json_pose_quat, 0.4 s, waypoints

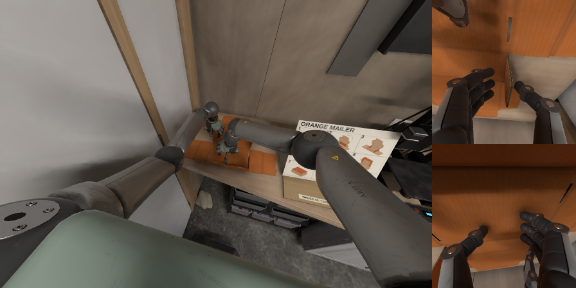R 647 96 25, 33 14 -93, -12 99 10, 58, tips 0 -38 145, 23 36 146, 0 37 146, -23 37 146. L 754 198 48, 24 0 -97, -3 100 -1, 35, tips 0 28 145, 23 -26 147, 0 -24 147, -23 -26 147. Base. Camera 124 19 716, 62 17 -76, 26 -97 0
{"right": {"position": [0.647, 0.096, 0.025], "rotation": [0.172, -0.052, 0.982, 0.060], "gripper": 0.058, "thumb": [0.000, -0.038, 0.145], "index": [0.023, 0.036, 0.146], "middle": [0.000, 0.037, 0.146], "ring": [-0.023, 0.037, 0.146]}, "left": {"position": [0.754, 0.198, 0.048], "rotation": [0.123, -0.017, 0.992, -0.002], "gripper": 0.035, "thumb": [0.000, 0.028, 0.145], "index": [0.023, -0.026, 0.147], "middle": [0.000, -0.024, 0.147], "ring": [-0.023, -0.026, 0.147]}, "base": [0.000, 0.000, 0.000]}

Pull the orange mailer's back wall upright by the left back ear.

{"right": {"position": [0.645, 0.098, 0.006], "rotation": [0.170, -0.054, 0.982, 0.066], "thumb": [0.000, -0.038, 0.146], "index": [0.023, 0.045, 0.148]}, "left": {"position": [0.756, 0.199, 0.047], "rotation": [0.122, -0.018, 0.992, -0.002], "gripper": 0.017, "thumb": [0.000, 0.019, 0.145], "index": [0.023, -0.018, 0.147], "middle": [0.000, -0.014, 0.147], "ring": [-0.023, -0.018, 0.147]}}
